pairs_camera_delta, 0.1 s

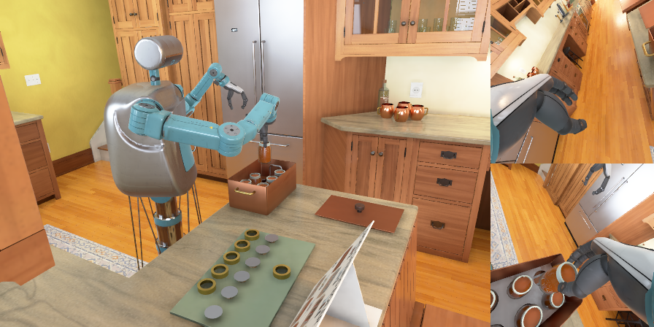R 86 -92 1604, 5 93 35, -2 -35 94, 40, tips 15 18 124, 24 73 125, 6 73 125. L -43 -305 1957, 5 93 36, -99 10 -11, 44, tips 15 -18 124, 24 -76 125, 6 -76 126. Base. Camera 735, -5 -93 -36

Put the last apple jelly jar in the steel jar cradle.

R: position x=-6 y=-9 z=+34 rotation rx=+0.4 ry=-3.6 rz=-1.7 grip=-15 thumb thumb_x=+3 thumb_y=+34 thumb_z=-10 index index_x=-2 index_y=-17 index_z=-4 middle middle_x=+0 middle_y=-17 middle_z=-6 | L: position x=+0 y=+0 z=+0 rotation rx=-0.1 ry=+0.2 rz=+0.0 grip=+1 thumb thumb_x=+0 thumb_y=+0 thumb_z=+0 index index_x=+0 index_y=+0 index_z=+0 | base forward=+0 left=+0 turn_left=+0.0
